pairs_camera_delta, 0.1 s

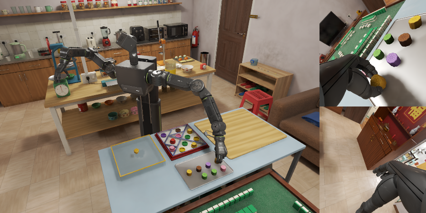R -723 -206 1471, 4 86 51, -44 47 -76, 81, tips 13 -10 103, 18 89 104, 3 90 105, -11 90 102, -24 88 86. L 354 323 1193, 4 86 51, -1 -51 86, 25, tips 13 -19 105, 20 -57 105, 5 -57 106, -8 -35 50, -18 -34 45. Base. Camera 934, -4 -86 -50

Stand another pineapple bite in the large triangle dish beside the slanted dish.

R: position x=+0 y=+0 z=+0 rotation rx=-0.1 ry=+0.0 rz=+0.0 | L: position x=-2 y=-25 z=-11 grip=-15 thumb thumb_x=+0 thumb_y=-7 thumb_z=-1 index index_x=+0 index_y=+3 index_z=-1 middle middle_x=+0 middle_y=+3 middle_z=-1 ring ring_x=+0 ring_y=+0 ring_z=+0 little little_x=+1 little_y=+0 little_z=+0 | base forward=+0 left=+0 turn_left=+0.0
